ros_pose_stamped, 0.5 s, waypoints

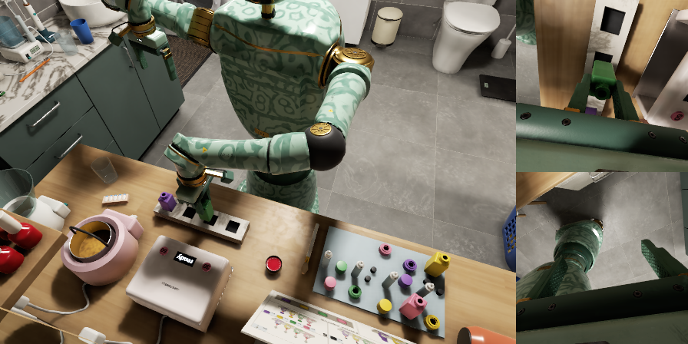R 289 -281 284, 0 0 -100, 0 -100 0, 110. L 522 45 110, 1 0 -100, 98 22 1, 32. Base. Camera 792 431 805, -50 -36 -79, -54 84 -4
right_pose: {position: {x: 0.2889, y: -0.2811, z: 0.2843}, orientation: {x: 1.000, y: 0.000, z: -0.001, w: 0.000}}
right_gripper: {position: 0.1100}
left_pose: {position: {x: 0.5219, y: 0.0455, z: 0.1101}, orientation: {x: 0.625, y: 0.781, z: 0.003, w: 0.002}}
left_gripper: {position: 0.0319}
base: {forward: 0.0000, left: 0.0000, turn_left: 0.000}

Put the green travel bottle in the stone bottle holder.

right_pose: {position: {x: 0.2887, y: -0.2811, z: 0.2843}, orientation: {x: 1.000, y: 0.000, z: 0.000, w: 0.000}}
left_pose: {position: {x: 0.5197, y: 0.0520, z: 0.1025}, orientation: {x: 0.629, y: 0.778, z: 0.003, w: 0.002}}
left_gripper: {position: 0.0220}
base: {forward: 0.0003, left: -0.0002, turn_left: 0.000}
